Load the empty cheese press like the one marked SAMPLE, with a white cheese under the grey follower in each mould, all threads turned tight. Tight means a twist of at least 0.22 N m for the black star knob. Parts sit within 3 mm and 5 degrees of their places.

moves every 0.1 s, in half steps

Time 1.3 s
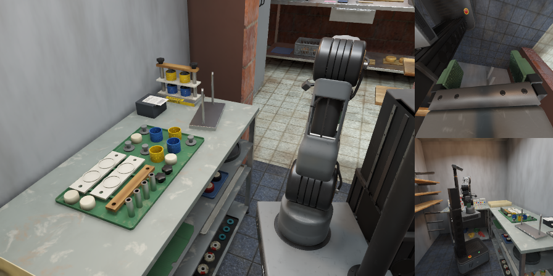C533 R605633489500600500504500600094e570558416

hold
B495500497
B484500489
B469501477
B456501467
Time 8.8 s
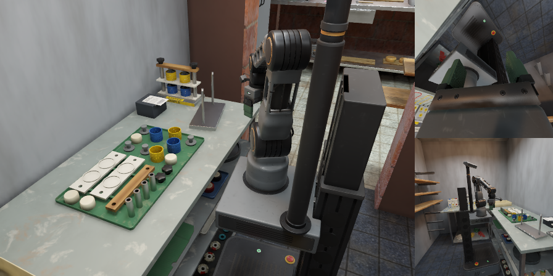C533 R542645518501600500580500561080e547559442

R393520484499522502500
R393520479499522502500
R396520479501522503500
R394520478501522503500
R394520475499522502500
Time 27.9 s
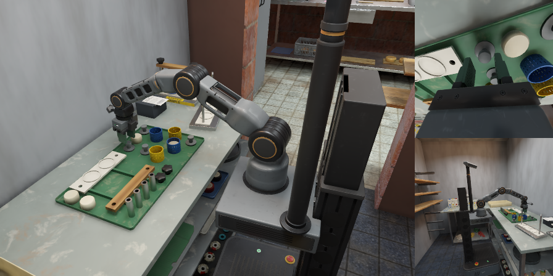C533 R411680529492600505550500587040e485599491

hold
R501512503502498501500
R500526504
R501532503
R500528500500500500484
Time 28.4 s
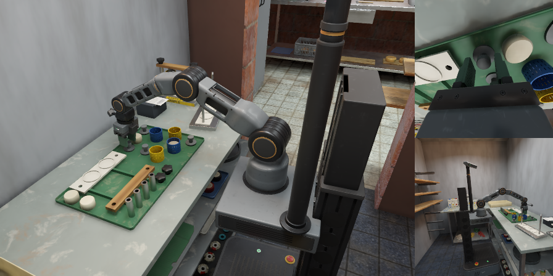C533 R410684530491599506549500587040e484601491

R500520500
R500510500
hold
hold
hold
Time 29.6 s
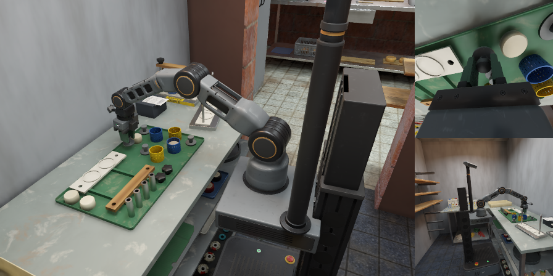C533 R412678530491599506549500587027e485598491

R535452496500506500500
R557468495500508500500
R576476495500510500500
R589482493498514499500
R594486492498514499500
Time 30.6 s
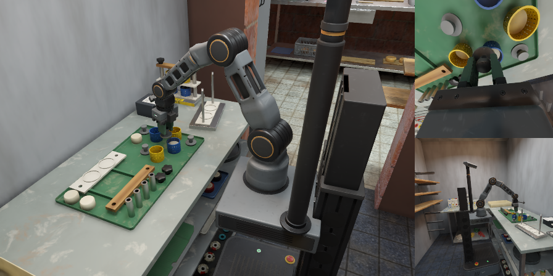C533 R455668526492599507567500574027e513569483

R546514498501506498500
R527522498500504500500
R510518499
R503510499
hold
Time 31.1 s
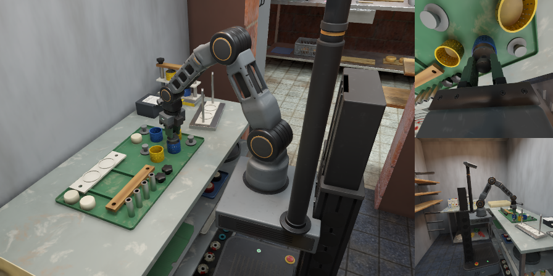C533 R460672526492599508569500572027e515568483

hold
hold
R501508498501500503500
R501518498
R501524498501500503500
R500526500502500501540
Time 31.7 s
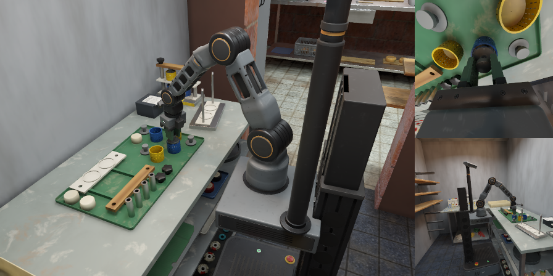C533 R460676525491599508569501573027e514568483

R500518500500500500540
R500508500500500500540
R500502500500500500538
hold
hold
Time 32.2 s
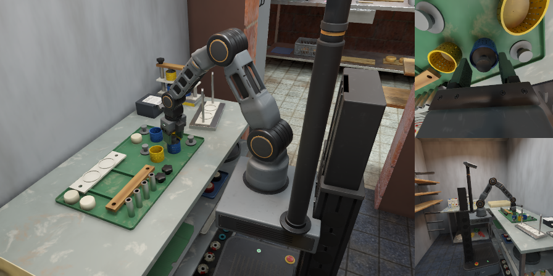C533 R460678525491599508569500572054e513569484

hold
hold
hold
hold
R498510503498504499500
R497520505499508497500
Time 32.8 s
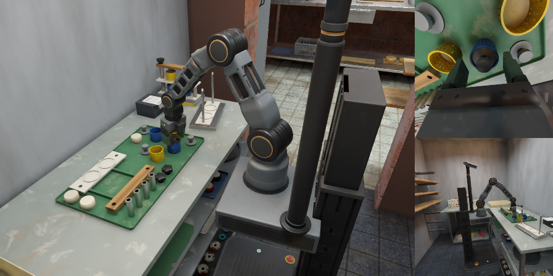C533 R460678525491599508569500572070e512570485

R498530503499506497500
R500532500498502499485
R500524500
R500512500
hold
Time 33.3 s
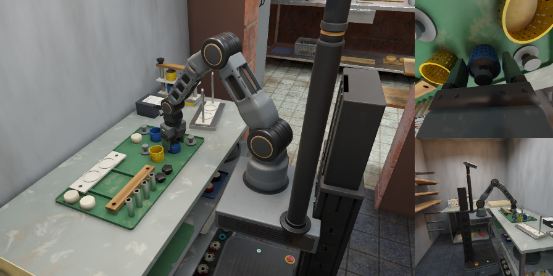C533 R460685526493599507572500570067e509573488

hold
hold
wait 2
R500478500
R502452504
R508426517
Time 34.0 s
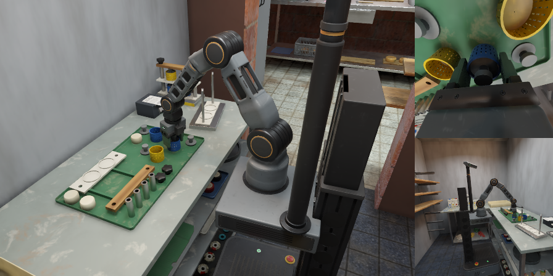C533 R460681526493599507572500570057e511571486

R517412534
R525414551500502500500
R531420564
R533424569500502500500
R533426569
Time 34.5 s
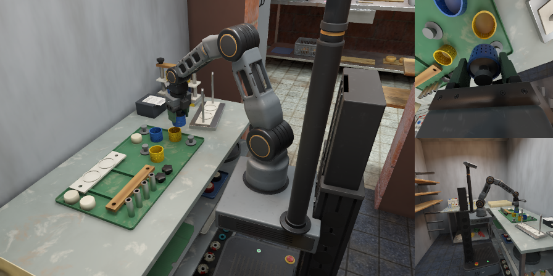C533 R467658540492599507572500569057e522566484

R534428570500502500500
R533428572
R534428570501502498500
R534428570
R535432573500502500500
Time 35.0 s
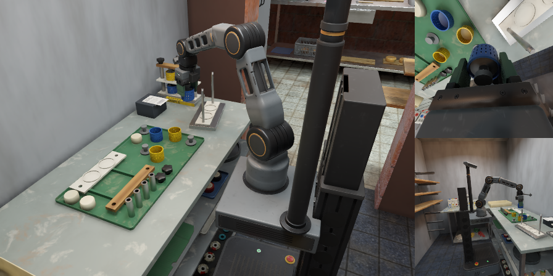C533 R475640558493599507573500568057e526566489

R536444576500502500500
R540464585
R543486592500502500500
R545502595500504500500
R547512596
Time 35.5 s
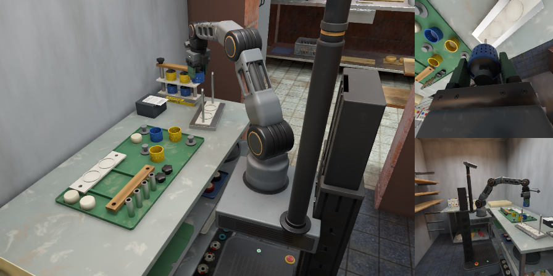C533 R488630584493600507575501566057e526574503

R546520594503502499500
R544528590503502499500
R538532580
R530538565500502500500
R519558542
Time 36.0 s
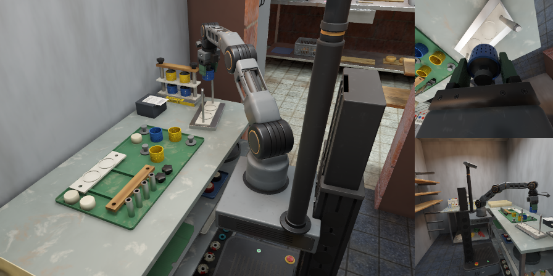C533 R499638606493600507576501565057e527593522

R508580521
R503594507
R500602500
R500598500
R500586500
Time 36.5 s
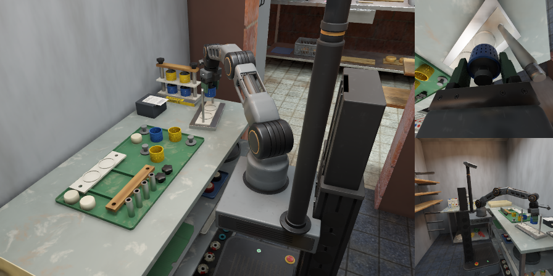C533 R500663609493600507576501565057e527599525

R500568500
R500548500
R498526499
R500508500
hold
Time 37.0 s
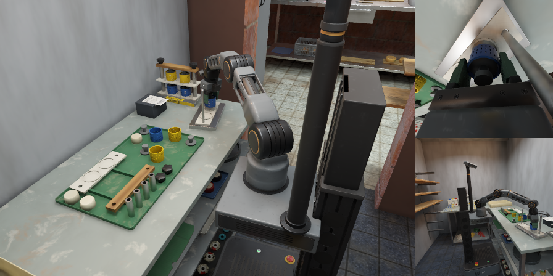C533 R500675609493600507576500565057e526602527

hold
hold
R498510499
R498522499500500500508
R500520500
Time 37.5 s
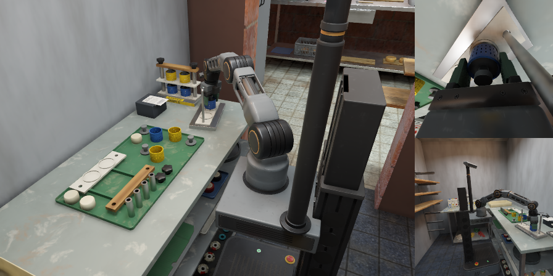C533 R500678609493600507576500565057e526603528

R500510500
hold
R500500500
hold
hold
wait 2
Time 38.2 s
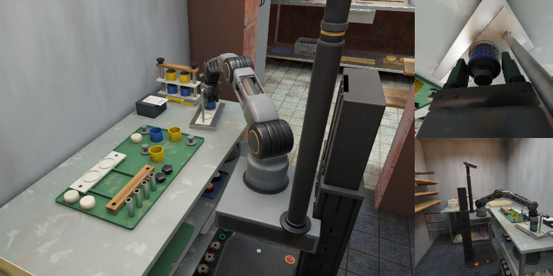C533 R500679609493600507576500565065e526604528

R500478500
R500450500
R500422500
R500404500
R501394498
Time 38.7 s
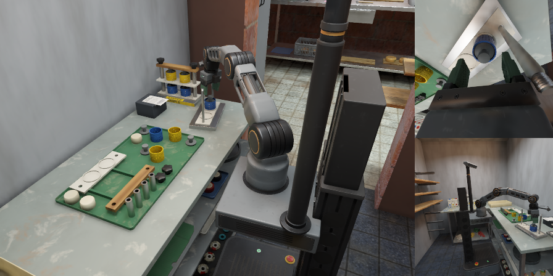C533 R500660609493599508576500565065e527599525

R499394497
R498402499
R493418496
R477448484498498499500
R459480468498498499496
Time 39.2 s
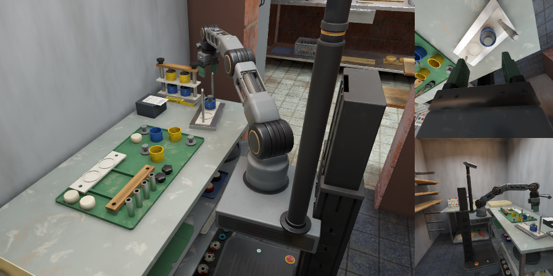C533 R496639607494600507576500565065e526595523

R439510454498496499500
R427526444498494499500
R420536439498494499500
R420538439498494499500
R423536439497494498500
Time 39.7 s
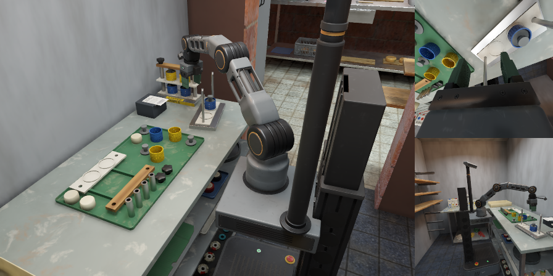C533 R476647591495600505572500569061e519588514

R421538438497494498500
R418538438498494499500
R420536439499494497500
R420536439499494497500
R420538439498494499500
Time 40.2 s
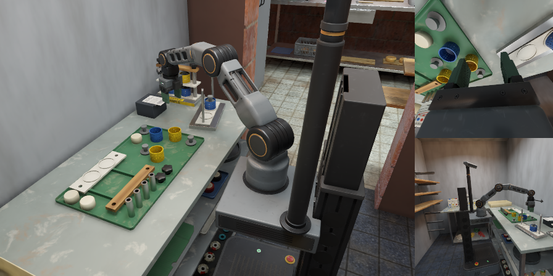C533 R454658574497600504568499573061e508588508

R421538438497494498500
R423538439497496498500
R420538439498496499500
R420536439498494499500
R420536439498494499500
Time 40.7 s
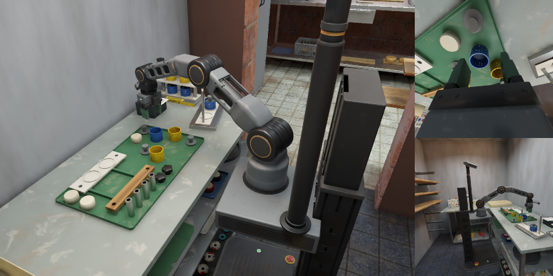C533 R434667558499600502565499576061e496595503

R420538439498494499500
R430542446498494499500
R441544455498496499500
R463544473
R482542487500498500500
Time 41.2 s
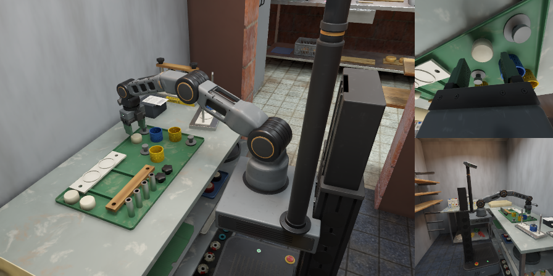C533 R417680545501600501562499579061e485608499

R495526497
hold
R500500500
hold
hold
R500520500497500501500
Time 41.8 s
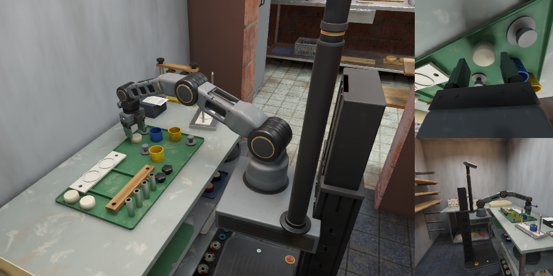C533 R416682544500600501561499579061e484609499

R500538500497500501486
R500532500
R500512500
R500504500
R500502500
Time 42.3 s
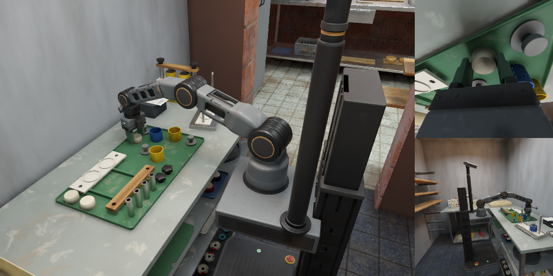C533 R416688544500600499561500579048e484613500

hold
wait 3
R500482500
R503458499
R512434503500498500500
R527424505500496500500
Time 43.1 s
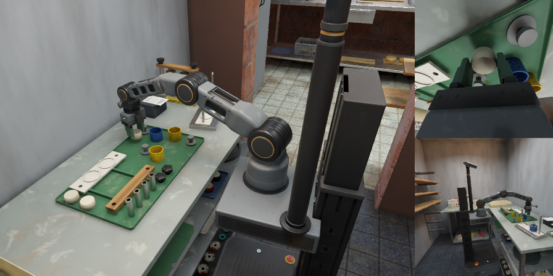C533 R417680545500600499561500579048e485608499

R549434509500494500500
R566454510500492500500
R573476512500490500500
R568494511500490500500
R550510510500492500500
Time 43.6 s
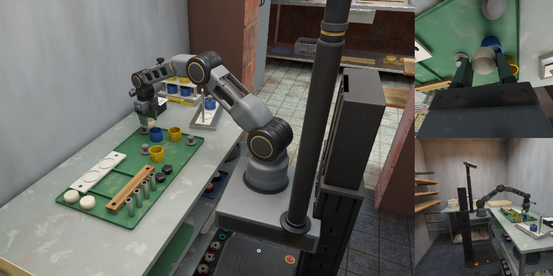C533 R434669547500600500554501584048e497590498

R529522506
R512518503
R504510500
hold
hold
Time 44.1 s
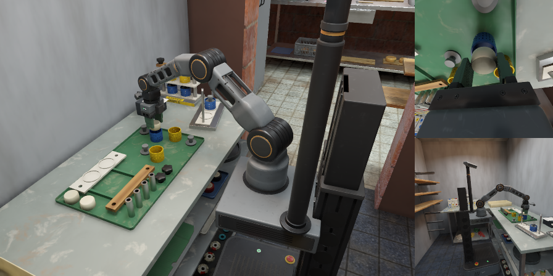C533 R438673548500600499553501585048e498589499

hold
R500512500
R500524500
R500530500
R500528500500500500508
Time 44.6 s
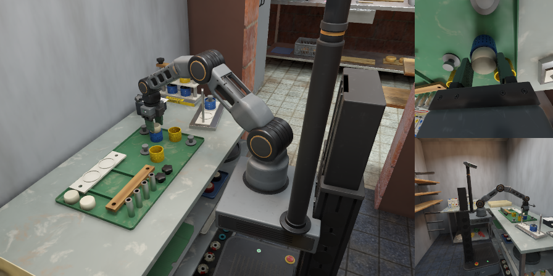C533 R438676548500600500553501585048e497590500

R500520500
R500508500
R501502498
hold
hold
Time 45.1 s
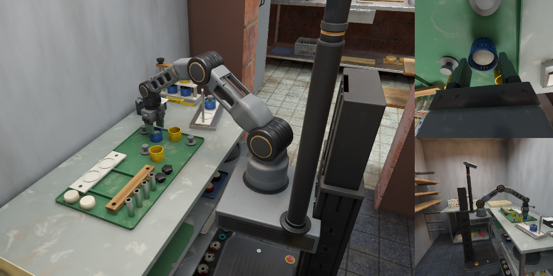C533 R438680548500600500553501585056e496591500

hold
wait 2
R495484504
R487470513502502504500
R467470531507506511500
R449482549511510516484
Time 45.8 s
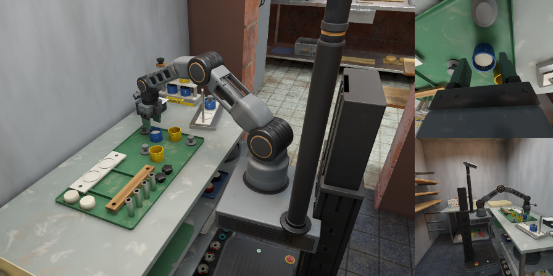C533 R433675553494600503556501583056e496592500

R441496558513510517500
R443508554514510516500
R458520538509508512500
R475528522505504508500
R489522510
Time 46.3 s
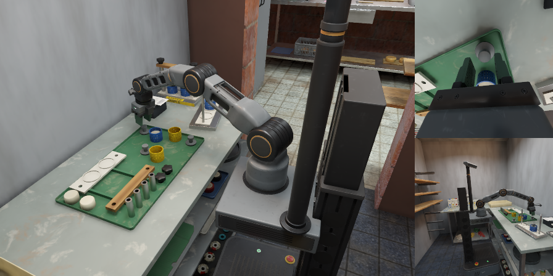C533 R422678563484598512561500579040e492604505

R498512503502500501500
R500502500502500501500
R500500500
hold
hold
R500514500
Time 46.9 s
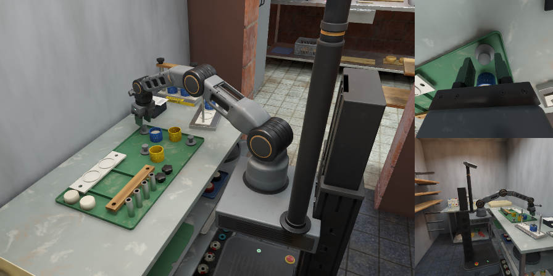C533 R422680564484598513561500579040e491604505

R499526502
R499532502
R500528500500500500484
R500520500
R500512500
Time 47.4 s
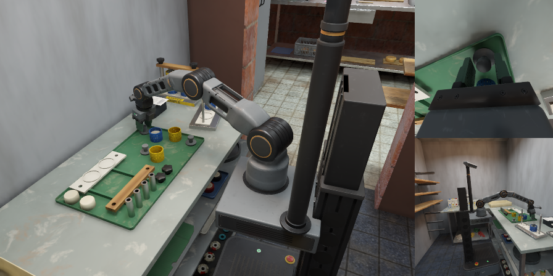C533 R422687564484598512561500579040e490608506

R500504500
hold
hold
hold
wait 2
R500480500
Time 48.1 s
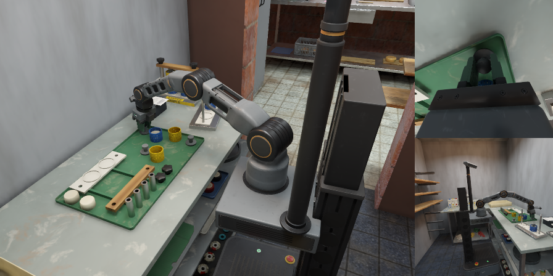C533 R422687564484598512561500579027e490608506

R502458497
R512436488500502500500
R522426479500504500500
R536434464500508500500
R548456452500510500500
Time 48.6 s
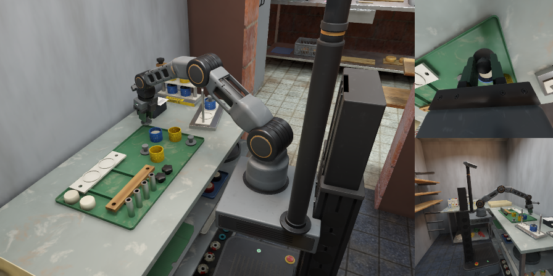C533 R428670558484598513564500576027e496594501

R553478448498510499500
R550494453498510499500
R535512465
R520524479500504500500
R508520491
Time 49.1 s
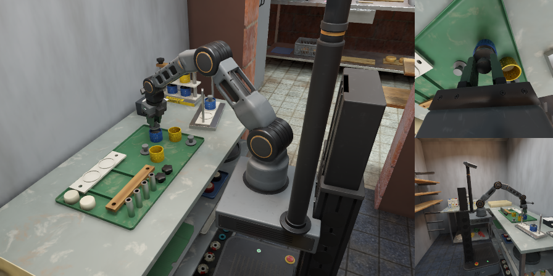C533 R438672548485598514569500572027e502581494

R503508499
R500502500
hold
R500500500
hold
R500500500498500499500
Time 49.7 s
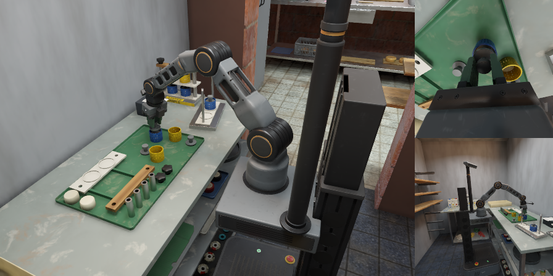C533 R438672548485598514569500572027e502581495

R500508500498500496500
R501518498498500496500
R501526498
R500526500498498499540
R500518500498498499540
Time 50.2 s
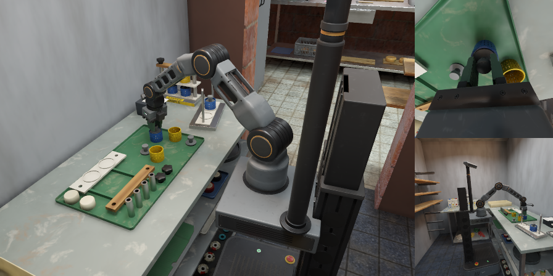C533 R438678548487598512569500573027e500584496

R500508500500500500540
R500502500500502500540
R500500500500500500536
hold
hold
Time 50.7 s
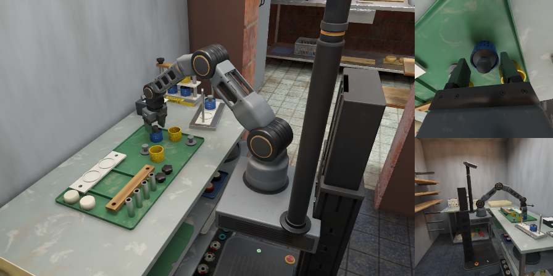C533 R438678548487598512569500573065e500585496

hold
hold
hold
R500500500494502494500
R501502498488504488500
R501502498484506483500
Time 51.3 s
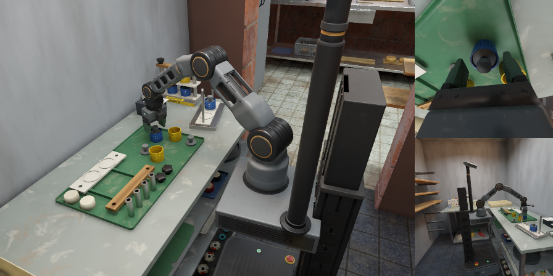C533 R438678548492599508570500572069e499586497

R503502499484506483500
R502512501490504489500
R500524500
R500530500
R500526500500500500485
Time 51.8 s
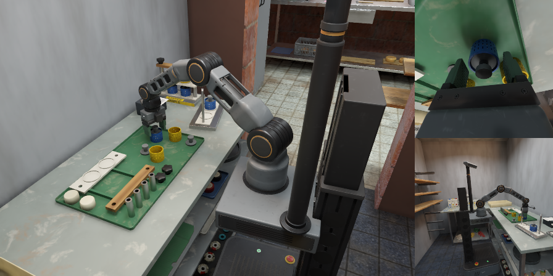C533 R438683548500600501572499569069e496592500

R500520500
R499510502
R500504500
hold
hold
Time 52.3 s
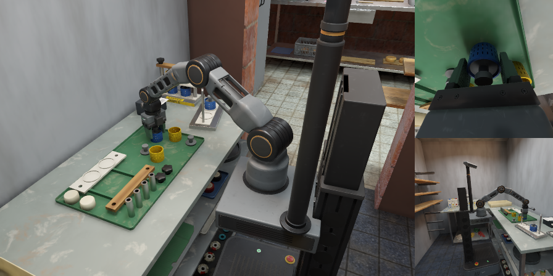C533 R438686548500600500572499569057e495594501

hold
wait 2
R500480500
R502456501
R510430506
R521414515500502500500
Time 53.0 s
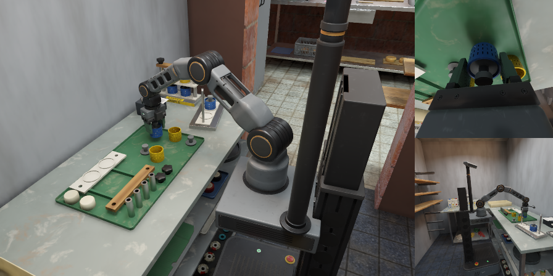C533 R439677548500600500572499569057e497590499

R537414527500504500500
R553424537500504500500
R561432542498504499500
R565434544498506499500
R565436544500506500500
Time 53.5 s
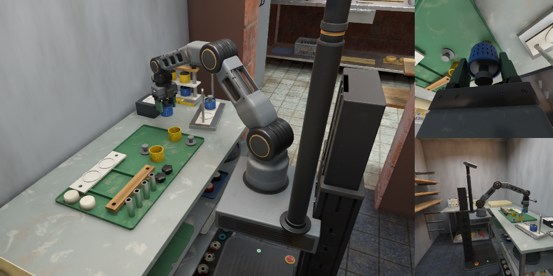C533 R453656558500600500575500566057e508580499

R565436544501506498500
R563436546501506498500
R565438547500506500500
R565438547500506500500
R565438547500506500500
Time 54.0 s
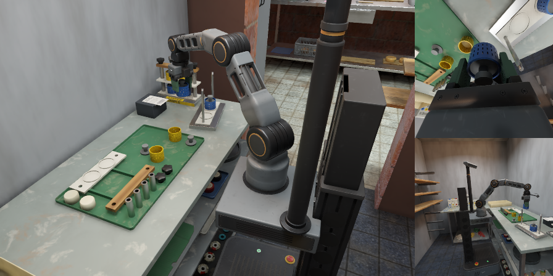C533 R469641570500600500578500562057e518576501

R567446548500506500500
R571460548501506498500
R570482550501506498500
R565506547500504500500
R553536537500504500500
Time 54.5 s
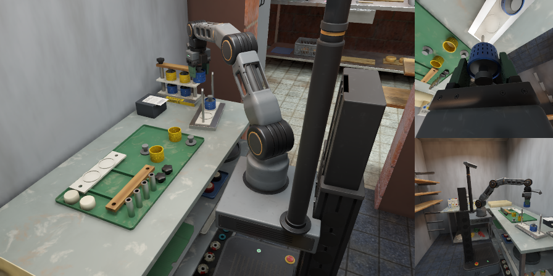C533 R488630583500600500582499558057e524578507

R537562525
R518584513
R506596506
R502600501
R500598500500502500500
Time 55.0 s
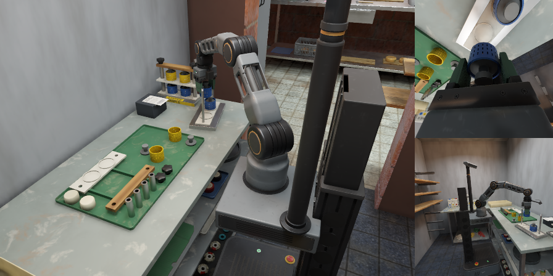C533 R495654588501600500582500557057e525582512

R500590500
R500582500
R500562500
R498544499
R498524499
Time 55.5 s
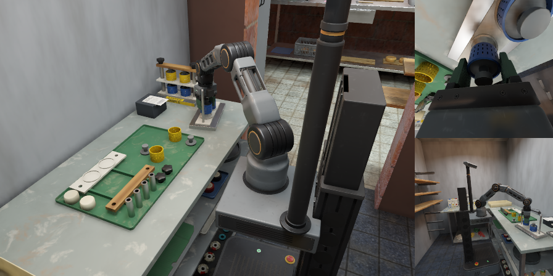C533 R495674588500600500583500556057e523588517

R501508498
hold
R500498500
hold
hold
R500512500
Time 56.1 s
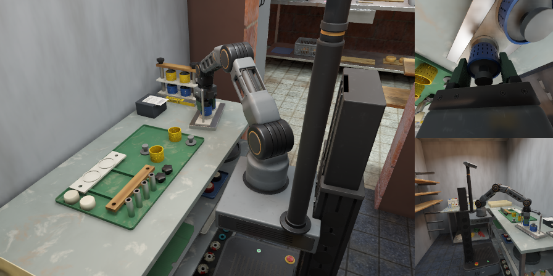C533 R495675588500600500583500556057e523588517

R500524500500500500508
R500520500
R500508500
hold
hold
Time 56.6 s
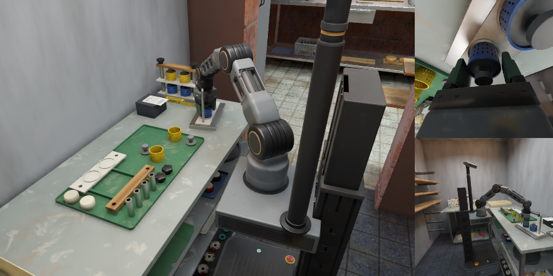C533 R495679588500600500583500556065e522590518

hold
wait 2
R500478500
R500452500
R501424498
R500406500
